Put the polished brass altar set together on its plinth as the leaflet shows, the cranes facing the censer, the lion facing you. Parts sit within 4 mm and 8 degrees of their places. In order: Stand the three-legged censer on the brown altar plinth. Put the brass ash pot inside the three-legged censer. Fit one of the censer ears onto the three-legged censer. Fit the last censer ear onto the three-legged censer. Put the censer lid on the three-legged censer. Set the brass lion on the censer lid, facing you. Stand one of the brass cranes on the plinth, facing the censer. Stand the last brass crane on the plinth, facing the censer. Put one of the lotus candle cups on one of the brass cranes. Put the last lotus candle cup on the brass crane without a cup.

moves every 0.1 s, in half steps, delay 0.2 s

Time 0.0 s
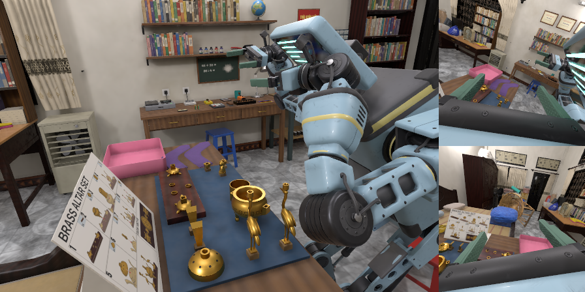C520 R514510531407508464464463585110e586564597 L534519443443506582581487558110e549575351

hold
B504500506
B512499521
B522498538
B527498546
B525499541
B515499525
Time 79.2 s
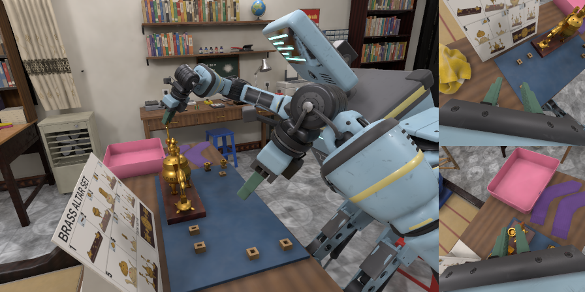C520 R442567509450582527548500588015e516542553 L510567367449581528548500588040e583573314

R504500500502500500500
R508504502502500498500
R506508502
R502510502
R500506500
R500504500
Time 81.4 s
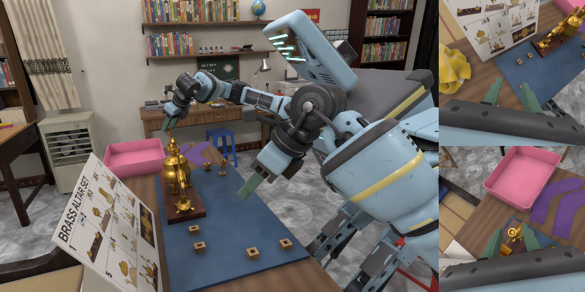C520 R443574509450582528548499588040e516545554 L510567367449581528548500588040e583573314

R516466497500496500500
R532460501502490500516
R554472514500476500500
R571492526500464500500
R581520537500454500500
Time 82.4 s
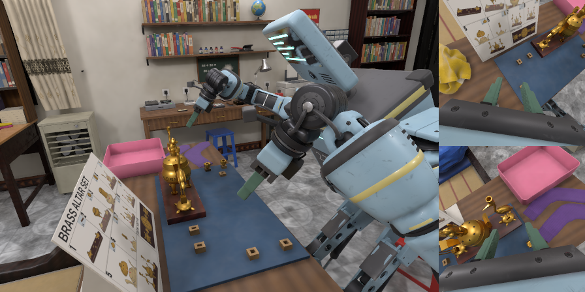C520 R467575518443582502502499600056e538555578 L510567367449581528548500588040e583573314

R539604531500444500500e603546535 Le500502500
R531604527502446500500e581534521
R519598519500454500500e554522510
R512588510500464498500
R504562504500476498500
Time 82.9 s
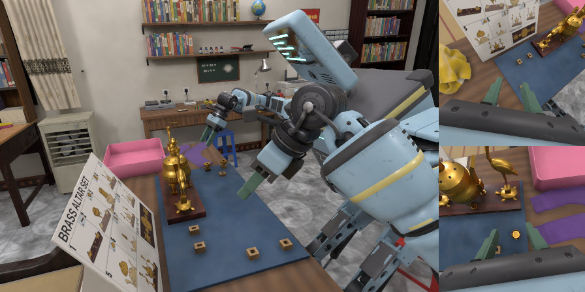C520 R480602527450583474453499588056e566568590 L510567367449581528548500588040e583573314

R500536500502488500500
R498516498
R500504498500500500500
hold
hold
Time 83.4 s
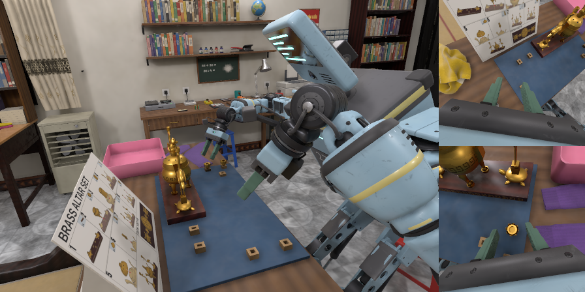C520 R481616528456583465436499577056e569569591 L510567367449581528548500588040e583573314

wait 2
R498506498
R496514496
R494526494
R494534494498498498500
R492534494
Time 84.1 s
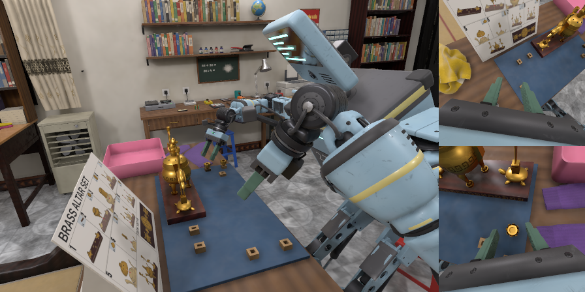C520 R481618528456583465437499577056e569569591 L510567367449581528548500588040e583573314

R492532494
R494524494
R498514496500500500460
R498506500500500500460
R500502500500500500460
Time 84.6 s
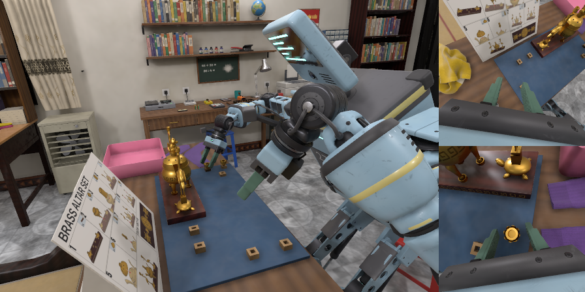C520 R479626526457583464436500577056e565568590 L510567367449581528548500588040e583573314

R500500500500500500463
hold
hold
R500498500
R500492500
R500482500
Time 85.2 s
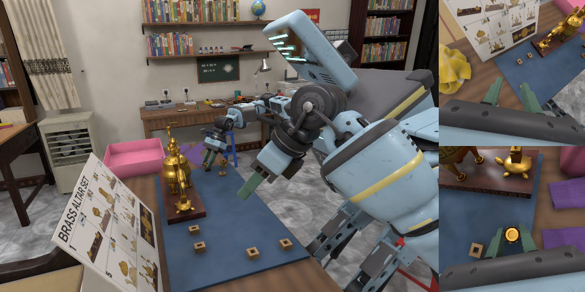C520 R479627526457583464436500577031e564568590 L510567367449581528548500588040e583573314

R500462498
R498442498
R494420494
R490406490
R484396485
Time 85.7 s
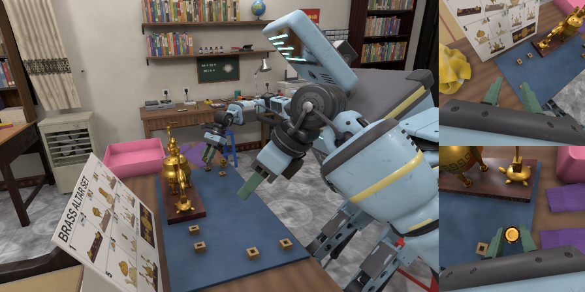C520 R478619526457583464436500577031e565567590 L510567367449581528548500588040e583573314

R477392481
R471392477
R465396473
R459398471
R451404468e433458464
